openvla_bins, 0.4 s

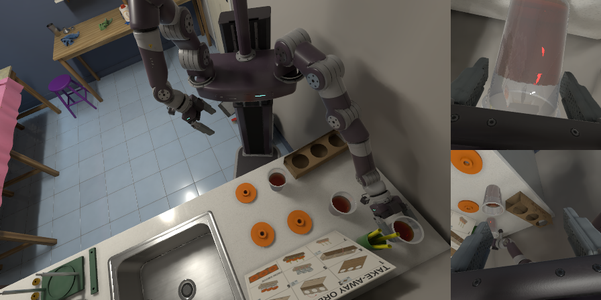R -57 -114 842, 68 38 63, 3 -87 49, 94. L 647 298 765, 43 87 -23, 90 -43 6, 94. Base. Camera 998, -18 -49 -85

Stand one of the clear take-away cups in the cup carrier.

128 128 128 128 128 128 255 128 128 128 128 128 128 246 128 128 128
